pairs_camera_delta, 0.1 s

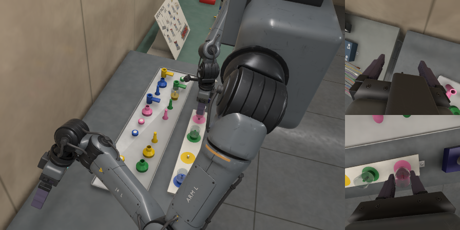R 130 -30 1404, -9 72 68, 26 -65 72, 41. L -356 214 879, -48 78 39, 5 -42 91, 94. Base. Camera 1010, 9 -72 -68

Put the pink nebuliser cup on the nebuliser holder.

R: position x=+0 y=+2 z=+2 grip=-10 | base forward=+0 left=+0 turn_left=+0.0
